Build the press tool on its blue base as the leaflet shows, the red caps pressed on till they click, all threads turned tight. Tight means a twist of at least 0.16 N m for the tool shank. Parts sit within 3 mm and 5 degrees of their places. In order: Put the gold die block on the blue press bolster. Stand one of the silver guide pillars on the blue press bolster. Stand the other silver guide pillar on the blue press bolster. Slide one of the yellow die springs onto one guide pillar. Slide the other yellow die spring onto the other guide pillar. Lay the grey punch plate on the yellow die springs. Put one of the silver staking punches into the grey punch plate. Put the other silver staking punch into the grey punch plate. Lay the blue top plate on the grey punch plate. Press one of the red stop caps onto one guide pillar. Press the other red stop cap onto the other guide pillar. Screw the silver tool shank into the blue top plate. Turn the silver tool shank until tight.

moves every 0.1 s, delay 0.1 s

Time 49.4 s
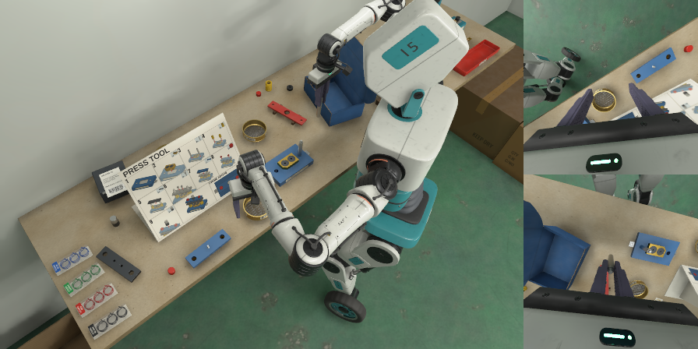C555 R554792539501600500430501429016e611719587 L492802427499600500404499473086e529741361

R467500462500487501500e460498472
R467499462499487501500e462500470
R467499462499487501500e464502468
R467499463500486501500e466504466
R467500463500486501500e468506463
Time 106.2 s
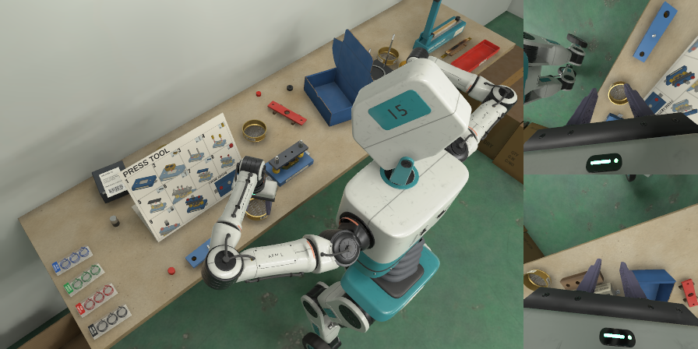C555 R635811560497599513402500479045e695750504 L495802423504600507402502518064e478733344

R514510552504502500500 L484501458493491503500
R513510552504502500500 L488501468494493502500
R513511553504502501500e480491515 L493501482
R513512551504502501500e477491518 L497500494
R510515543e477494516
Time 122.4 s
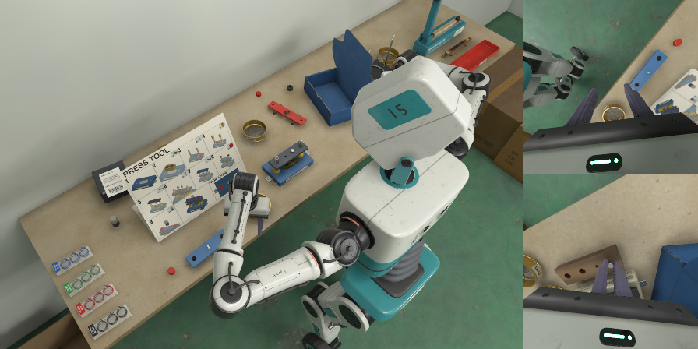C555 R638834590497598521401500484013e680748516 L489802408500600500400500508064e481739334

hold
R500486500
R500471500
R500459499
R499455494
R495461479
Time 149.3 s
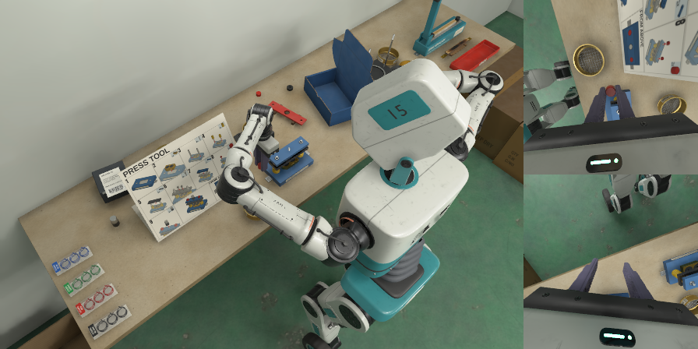C555 R610802513500600500401500484061e685743512 L504807481500600499436500577023e486728410

L531500535
L525505529
L514510517
L504513506
L500510501
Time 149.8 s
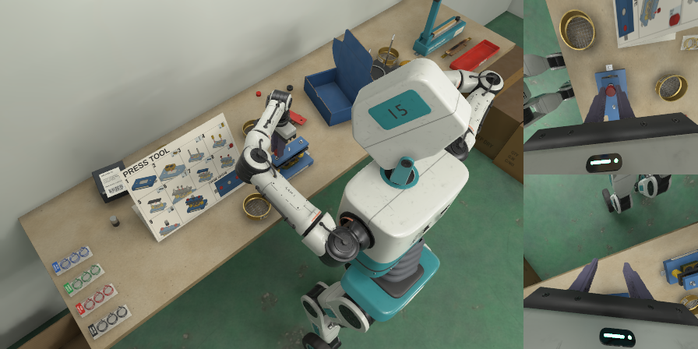C555 R610803513500600500401500484061e685743512 L515811494499600500436500577023e494732423

L500505499
hold
hold
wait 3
L499502500
L499504500
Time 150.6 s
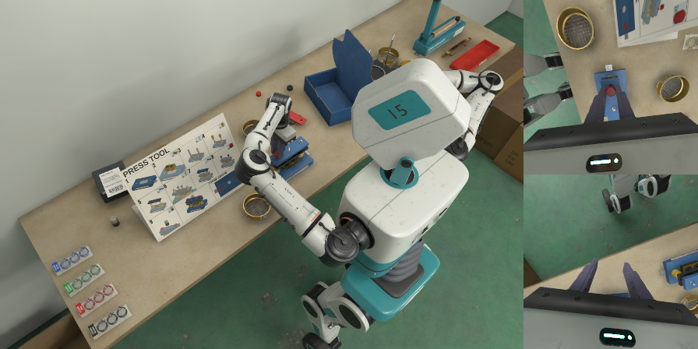C555 R610803513500600499401500484061e685743512 L515812494500600500436500577023e494733422

L500505500
L500505500
L500505500
L500505500e501499501
L500505500
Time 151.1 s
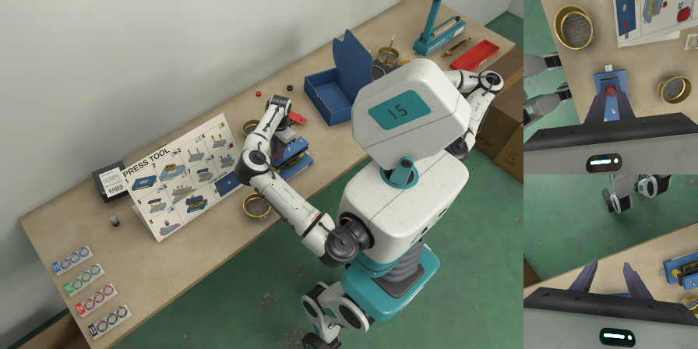C555 R610802513500600500401500484061e685743512 L515815494500600500436500577023e494734423

L500504500
L500505500
L500506500
L500508500
L500509500
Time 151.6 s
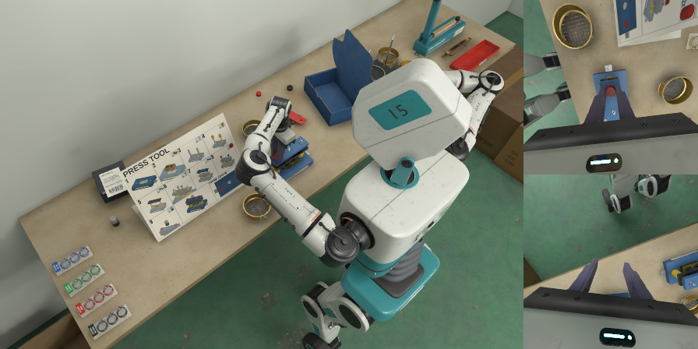C555 R610802513500600500401500484061e685743512 L515816494500600501436499577023e494734423

L499510499
hold
hold
L499505499
L499501500499500499511
L499500500
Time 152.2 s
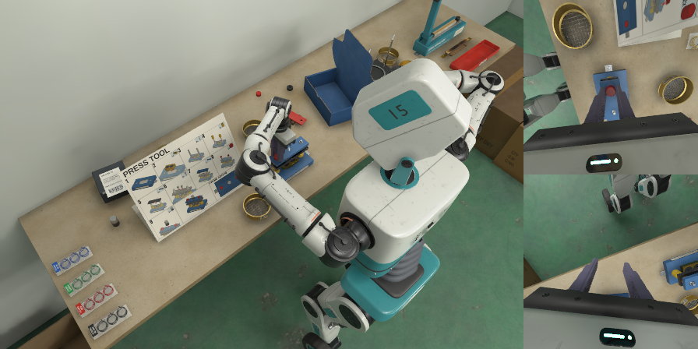C555 R610803513500600500401500484061e685743512 L515816494500600500436500577023e494734423

hold
hold
hold
hold
L500487498
L499473495500499500505
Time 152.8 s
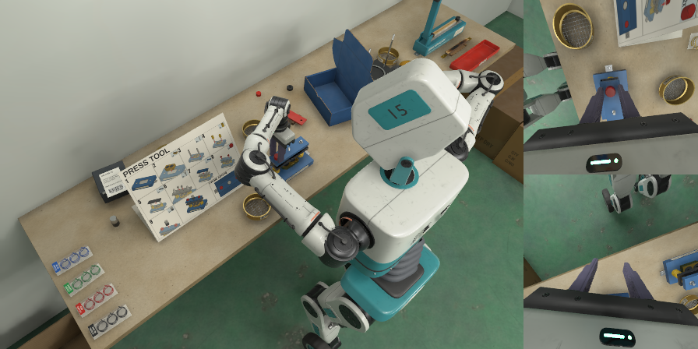C555 R610802513500600499401500484061e685743512 L515816494501600500436501577034e494735423

L498469487500493500500e495479486
L496470478500486500504
L495471473500482500500
L494471472499481500505
L494471471499482500500
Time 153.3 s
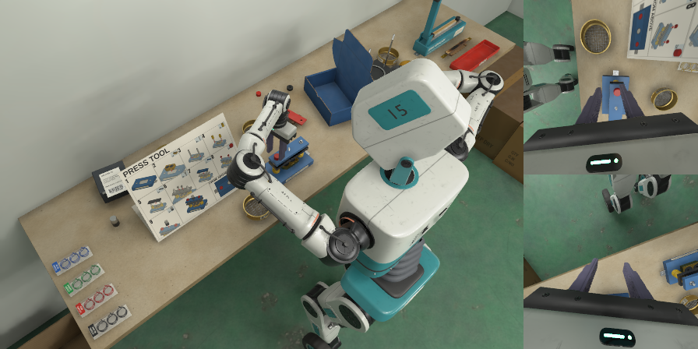C555 R610803513500600499401500484061e685743512 L512799483500600501421500561048e490724413

L495471471499482500504e493480472
L495472471499482500500e495481472
L494472471499482500505e496483471
L494471471499482500500e497484471
L495472471499482500503e498486472
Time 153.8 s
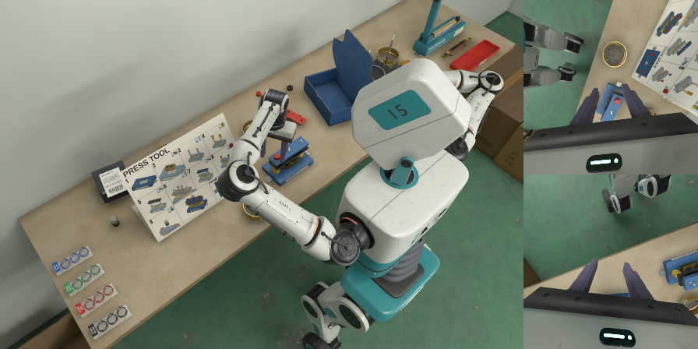C555 R610803513500600499401500484061e685743512 L509783467499600500405499530057e486714397

L496475474499484500500e499489475
L496479479499487500500e500492480
L497488489499493499500e500495489
L499497497
hold
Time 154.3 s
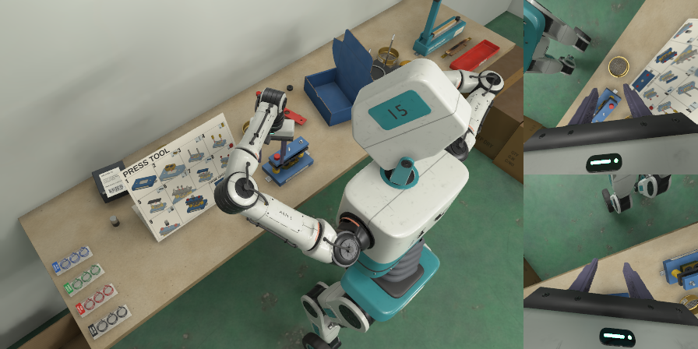C555 R610802513500600500401500484061e685743512 L507772457500600500400500508060e485709385

L500501500500500500500
hold
B501500501
B509500511
B522501528
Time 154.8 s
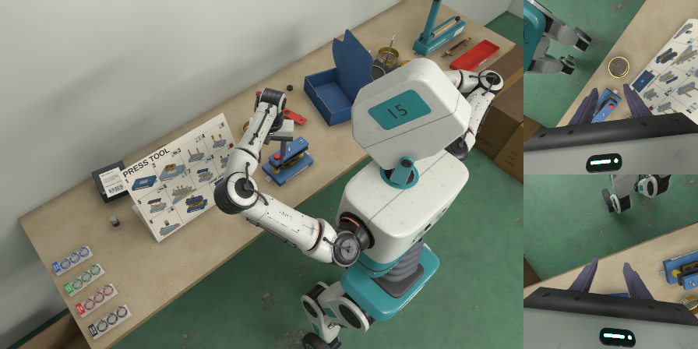C555 R610802514500600500401500483061e685743512 L507772457500600500400500507060e485709385

L498501501 B536501545
B545502555
R498500501 L498501500 B547502556
B541502549
B528501536
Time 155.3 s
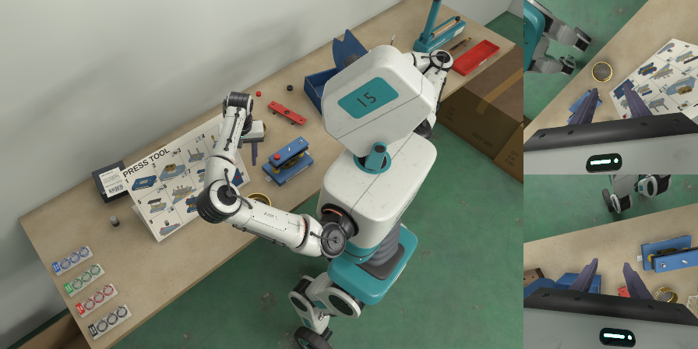C555 R573803528500600499406500465061e651743538 L482773453500600500401500489060e475709379

B513501517
R504499499 L503498500 B507500495
B514500475
B526499458
R498502502 L498502503 B536498446
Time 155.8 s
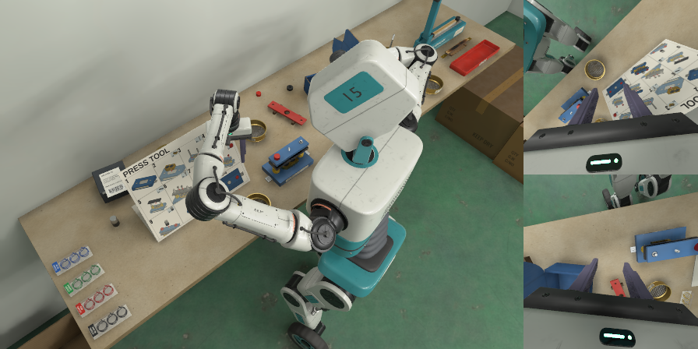C555 R567802535500600500405500468061e641743546 L474772462500600500400500491060e464709388

B541498441
L501500501 B540498442
B534498450
B524499464
B512500482
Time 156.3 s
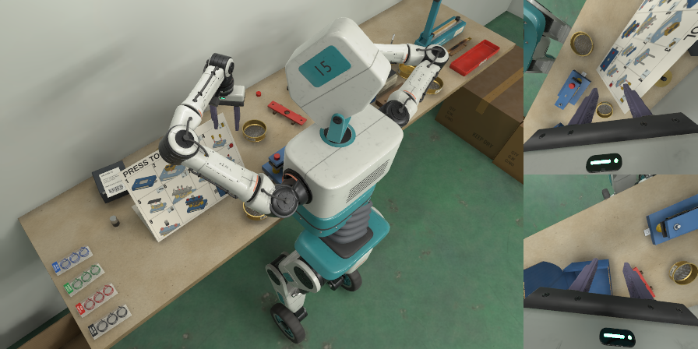C555 R576803549500600499401500487061e651743545 L470773497500600500401500511060e446709425

R500499499
L500499497
hold
hold
hold
